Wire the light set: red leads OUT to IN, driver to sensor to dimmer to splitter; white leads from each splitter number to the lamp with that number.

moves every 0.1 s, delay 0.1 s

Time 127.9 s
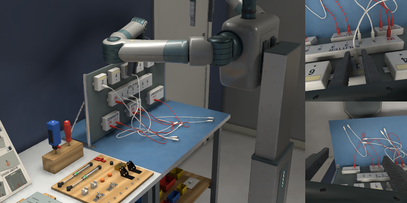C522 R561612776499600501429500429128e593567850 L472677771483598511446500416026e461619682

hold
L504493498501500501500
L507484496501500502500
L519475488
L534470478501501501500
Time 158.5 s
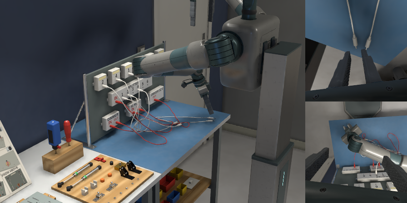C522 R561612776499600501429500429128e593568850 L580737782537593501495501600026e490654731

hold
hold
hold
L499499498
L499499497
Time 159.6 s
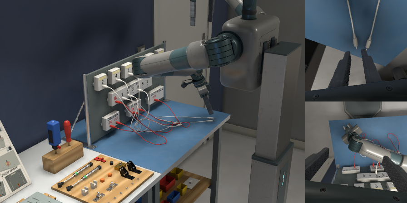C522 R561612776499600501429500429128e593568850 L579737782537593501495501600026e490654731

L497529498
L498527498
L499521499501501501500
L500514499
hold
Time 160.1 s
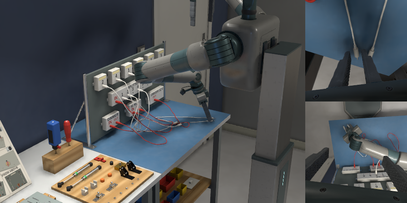C522 R561612776499600501429500429128e593568850 L578748782537593501496501600026e492660729

L500502498500500500500
hold
hold
hold
L500499499500500500474
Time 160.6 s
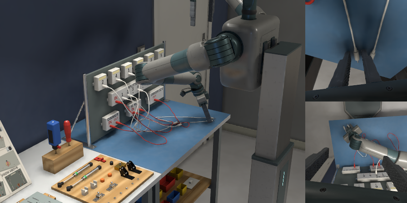C522 R561612776499600501429500429128e593568850 L578749782536593501496501600026e492661729

hold
hold
hold
L500497499500499500500
L496482498500495500500
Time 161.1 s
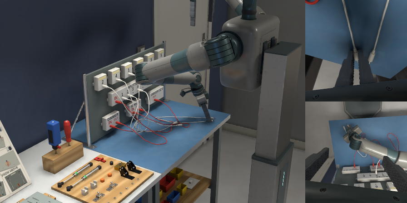C522 R561612776499600501429500429128e593568850 L578749782536593501496501600011e492661729

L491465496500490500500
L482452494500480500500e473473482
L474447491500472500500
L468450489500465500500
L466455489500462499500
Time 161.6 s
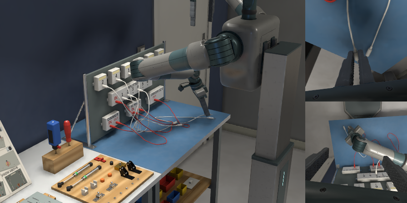C522 R561612776499600501429500429128e593568850 L574738781535593507479501598011e485655725

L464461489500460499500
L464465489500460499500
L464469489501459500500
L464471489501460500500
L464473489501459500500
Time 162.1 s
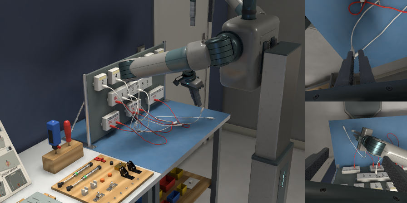C522 R561612776499600501429500429128e593568850 L560722777528593524433501575004e475651709

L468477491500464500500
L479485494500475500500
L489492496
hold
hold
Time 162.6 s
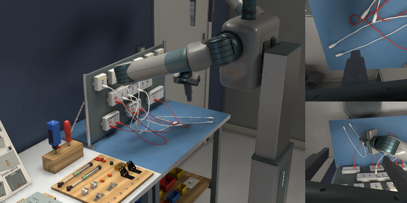C522 R561612776499600501429500429128e593568850 L549715774516593534409500541000e471651700

hold
hold
L509502500500510500526
L519505501500520500500
L528509503499530501500
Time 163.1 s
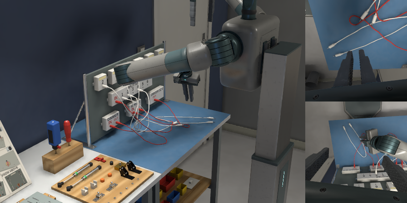C522 R561612776499600501429500429128e593568850 L549715774516593533410500543026e471651700

L533511504499536501500
L537513504499540501500
L538515504500541500500
L538517504500542500500
L538520503500542501500
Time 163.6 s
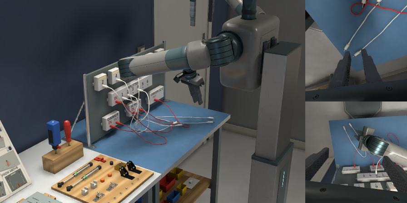C522 R561612776499600501429500429128e593568850 L562720776529593521441500581026e475648711

L537525503500542501500
L536530503500540501500
L530536502500533501500
L523538501500525500500
L514530500501516500500
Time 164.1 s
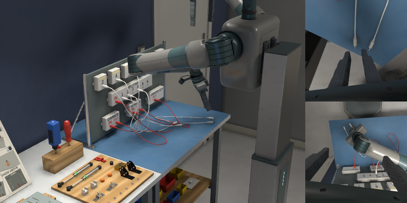C522 R561612776499600501429500429128e593568850 L575731778534594503489501599026e484649726

hold
hold
hold
hold
hold
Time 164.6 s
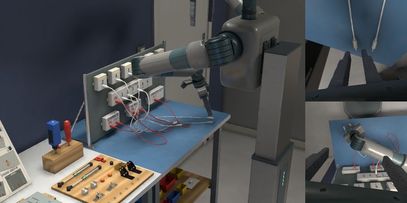C522 R561612776499600501429500429128e593568850 L578737778535594500499500600026e488653729

L501509499
L500519498
L500527498500501500500e506514499
L500529498
L500526498
L500521498
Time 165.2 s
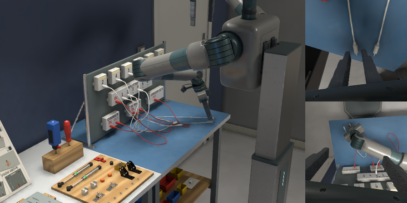C522 R561612776499600501429500429128e593568850 L578744778535594500500500600026e490657729

L500513499
hold
hold
hold
hold
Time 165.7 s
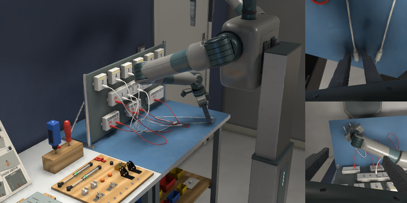C522 R561612776499600501429500429128e593568850 L578750778535594500500500600026e491660728

L501499498500500500474
hold
hold
hold
L499497498500499500500
L496482498500495500500
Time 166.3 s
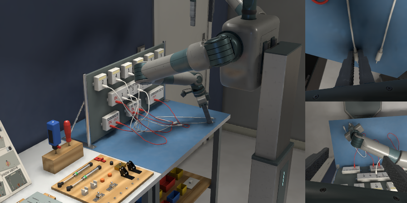C522 R561612776499600501429500429128e593568850 L578750778535594500500500600010e491660728

L490465497500490500500
L482451495500480500500
L474447493500471500500
L468450492500464500500
L465456491500461500500
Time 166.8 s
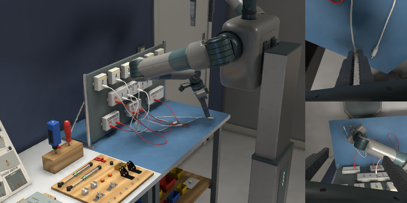C522 R561612776499600501429500429128e593568850 L573738777534594506483500599010e485655723

L464461491500460500500
L464466491500459500500
L464469492500459500500
L465471492500459500500
L465473492500459500500
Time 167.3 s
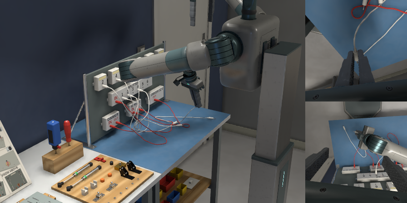C522 R561612776499600501429500429128e593568850 L559723774526594522435500576010e475651709

L464475491500459500500e489497474
L464476491500459500500
L464477491500459500500
L464477492500459500500
L464478492500459500500
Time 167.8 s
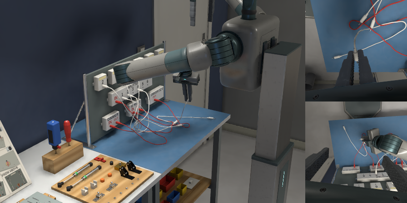C522 R561612776499600501429500429128e593568850 L545713771511594533405500531010e471650699

L463478493500459500500
L462478493500459501500
L461478494500459501500
L461479494500459501500e497492500
L460479495500459500500
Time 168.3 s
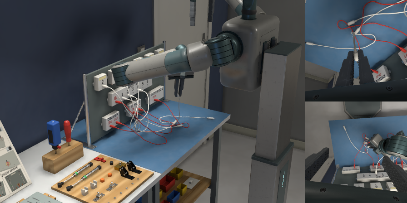C522 R561612776499600501429500429128e593568850 L531705769492594534403500477010e469650695

L458480497500459500500e495482501
L454481499500459500500e493475500
L450483503500460501500e491463502
L443491513500467501500e490464497
L437500522500476501500e493474495
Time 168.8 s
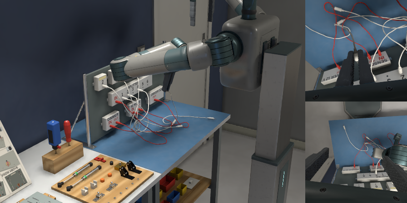C522 R561612776499600501429500429128e593568850 L514698768476594525429500430010e467643696

L432510527500486500500e494489487
L432517524e495498483
L440521511e495505476
L452522497e495507472
L470516491
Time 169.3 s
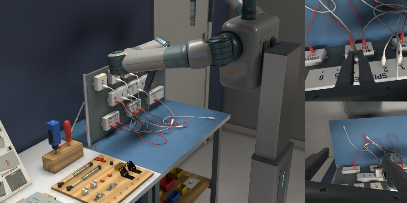C522 R561612776499600501429500429128e593568850 L489701777472594518446500416010e465637692

L484509492
hold
L499501498500500501500
hold
hold
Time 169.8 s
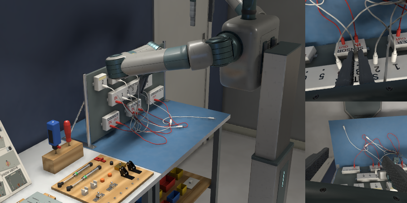C522 R561612776499600501429500429128e593568850 L481705775471594519445500416010e464638686

hold
L501499500
L499499501
L497499503
L496499504
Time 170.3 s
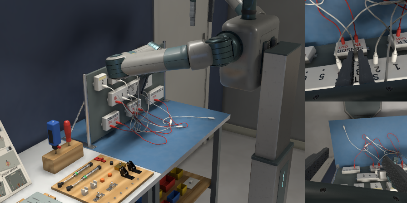C522 R561612776499600501429500429128e593568850 L481705775471594519445500416010e464638686

L495499504
L495499504
L495499504
L495499504
L494498504
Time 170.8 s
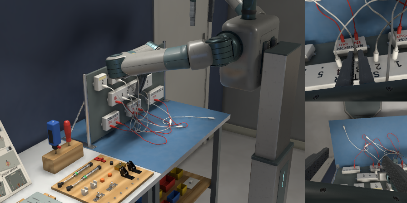C522 R561612776499600501429500429128e593568850 L479705776471594518445500416010e464638686

L493498504
L492498505
L492498505
L492498506
L490497507
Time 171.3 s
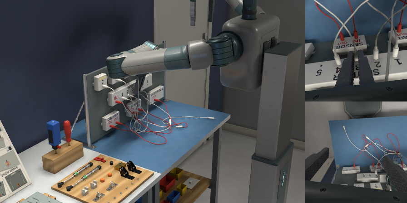C522 R561612776499600501429500429128e593568850 L477705777472594518445500416010e464638687

L489497508
L488497508
L489497508
L500499500501500501500
L500499500502500502500
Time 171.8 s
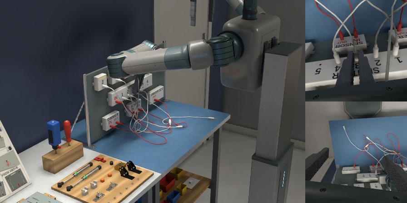C522 R562612775499600501429500429128e593568850 L476705778473595517445499416010e464638688

hold
hold
hold
hold
L502499499500500500500
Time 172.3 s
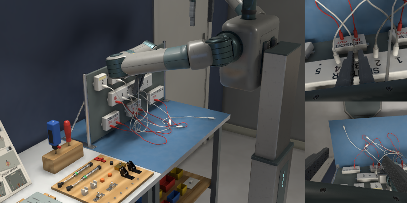C522 R561612776499600501429500429128e593568850 L476705778473595517445500416010e464638687

hold
hold
hold
L502499499500500500516
hold
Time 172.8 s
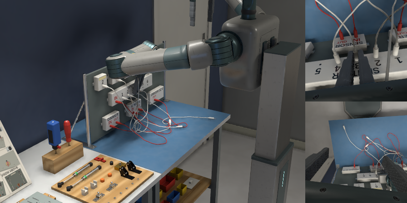C522 R561612776499600501429500429128e593568850 L476705778472595517445500416010e464638687

hold
hold
L502496499
L506487496502500502500
L515478491
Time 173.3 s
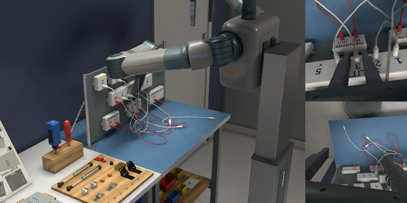C522 R561612776499600501429500429128e593568850 L477705778472595517445499416026e464638687

L532472480
L547473474500505500500
L559483477499516499500e499493500
L564494486499527499500e500497503
L563504495498535498500e502500508
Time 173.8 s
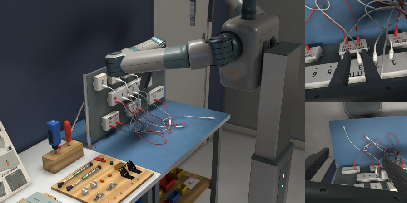C522 R561612776499600501429500429128e593568850 L489697772472594521441500419026e463636686

L560510501498540498500
L556512505497541498500
L553513508498542498500
L552513509498542499500
L550514510498542499500
